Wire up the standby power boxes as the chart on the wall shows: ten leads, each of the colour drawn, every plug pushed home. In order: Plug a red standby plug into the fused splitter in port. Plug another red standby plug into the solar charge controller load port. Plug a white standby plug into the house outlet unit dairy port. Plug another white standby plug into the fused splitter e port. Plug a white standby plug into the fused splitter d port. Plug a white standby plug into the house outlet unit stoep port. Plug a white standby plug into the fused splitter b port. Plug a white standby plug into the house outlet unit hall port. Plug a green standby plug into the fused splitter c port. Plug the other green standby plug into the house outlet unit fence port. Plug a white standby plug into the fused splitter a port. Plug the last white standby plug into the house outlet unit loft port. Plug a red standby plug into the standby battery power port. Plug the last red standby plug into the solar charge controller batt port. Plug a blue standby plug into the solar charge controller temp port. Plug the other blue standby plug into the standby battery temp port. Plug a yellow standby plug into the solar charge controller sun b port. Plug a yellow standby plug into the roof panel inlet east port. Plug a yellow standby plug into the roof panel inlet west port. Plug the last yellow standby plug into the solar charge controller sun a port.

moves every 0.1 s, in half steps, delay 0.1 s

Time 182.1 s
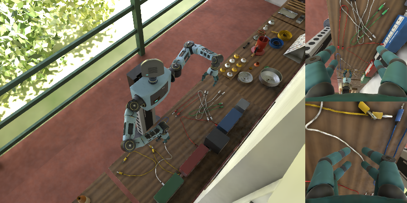C558 R500922425498600497421500561023t518480631i519520631m481520631r481480631e438852386 L600860526485596479582500443088t519552631i519448631m481448631r481552631e563830595

R526512661500414500500
R521530635502440499500
R515546605502464499500
R509550567
R502544539502494499500
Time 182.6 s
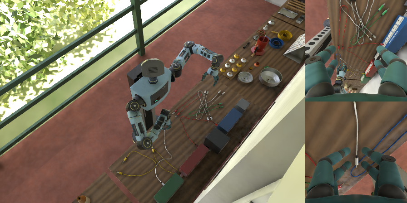C558 R506927456499600495400499508023t518480631i519520631m481520631r481480631e465863393 L600860526485596478582500443088t519552631i519448631m481448631r481552631e563830595

R501530519
hold
hold
hold
hold
hold
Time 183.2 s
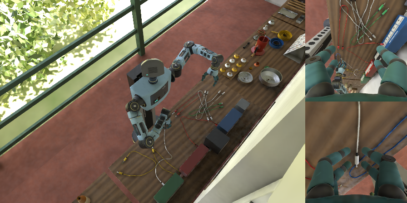C558 R507932460499600496400500507023t518480631i519520631m481520631r481480631e469867397 L600860526485596478582500443088t519552631i519448631m481448631r481552631e563830595

hold
hold
R496500498
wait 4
R497508499t500503499i500496499m500497499r500504499
R498518501499502498500t500508497i500489496m500490496r500511496
